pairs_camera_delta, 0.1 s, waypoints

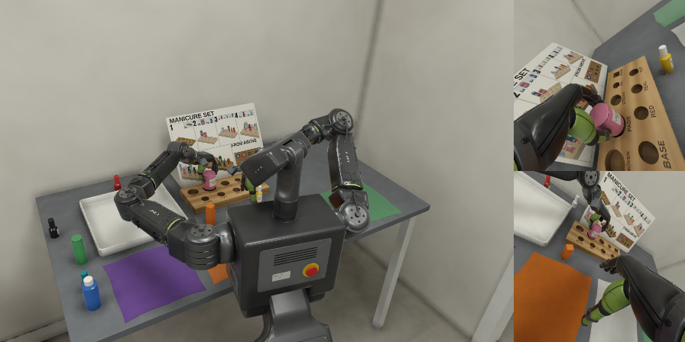R -25 87 1373, -5 86 51, -31 -50 81, 96, tips 15 -12 123, 21 106 124, 4 106 125, -13 107 122, -28 104 102. L -194 18 1661, 8 75 66, -59 57 -58, 47, tips 15 -14 125, 24 -76 125, 7 -75 125, -10 -42 56, -22 -42 51. Base. Camera 967, 5 -86 -51

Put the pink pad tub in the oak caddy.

R: position x=+0 y=+0 z=+0 rotation rx=+0.1 ry=+0.0 rz=+0.0 | L: position x=+0 y=+12 z=+8 rotation rx=-0.4 ry=-0.1 rz=-0.3 grip=-15 thumb thumb_x=+1 thumb_y=-15 thumb_z=-2 index index_x=-1 index_y=+7 index_z=-1 middle middle_x=+0 middle_y=+7 middle_z=-2 ring ring_x=+0 ring_y=+0 ring_z=+0 little little_x=+0 little_y=+0 little_z=+0
